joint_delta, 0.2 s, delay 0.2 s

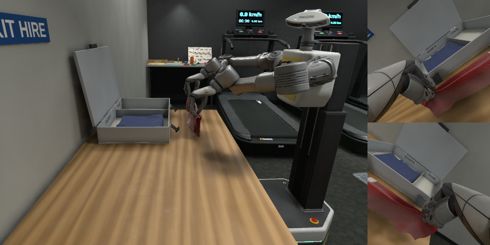R joints 64 63 -69 127 33 -78 85, 648 -189 129, 18 -1 -98, 98 -1 18, 1, tips 16 37 135, 26 52 135, 10 56 137, -11 51 131. L joints 75 65 -83 127 34 -71 92, 650 178 127, 17 0 -99, -99 1 -17, 0, tips 17 -39 135, 25 -55 136, 3 -55 136, -11 -51 131. Torso joints 638. Base. Camera 775 1283 479, -6 -94 -34, -100 6 2

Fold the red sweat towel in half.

R495502500505492501504499t505537483i494481491m496486493r500500500 L495501500504488500506500t505463483i495522490m502511494r500500500 B500500500
